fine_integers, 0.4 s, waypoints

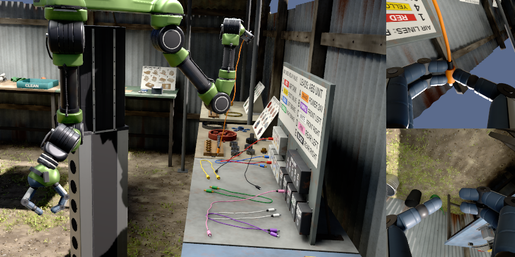R 369 -418 194, 26 -4 -97, 17 99 0, 24, tips 0 -21 130, 12 20 130, -12 20 130. L 76 724 735, -14 93 -33, -86 4 50, 6, tips 0 11 128, 12 -12 130, -12 -11 130. Base. Camera 1520 -829 766, -74 63 -24, 64 77 5
36945,-41799,19409,2493,28681,-323,2400,0,-2097,12956,1151,1988,13050,-1152,2039,13046,7619,72439,73535,-12287,18663,14380,558,0,1110,12806,1152,-1215,12967,-1151,-1102,13036,0,0,0

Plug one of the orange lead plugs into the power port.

36940,-41801,19409,2495,28683,-310,2417,0,-2173,12930,1151,2021,13015,-1151,2033,13036,7627,72443,73540,-12284,18667,14384,0,0,-209,12089,1151,269,12019,-1152,491,11839,9,5,-2
